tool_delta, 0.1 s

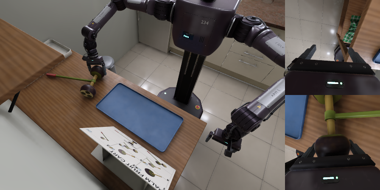R -347 834 792, 8 93 -37, -96 17 22, 103. L 370 821 255, 0 100 0, -86 0 50, 110. Base. Camera 881, -2 82 58, 100 3 0

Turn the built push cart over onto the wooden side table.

R501500501500500500507 L500500500 B500500500
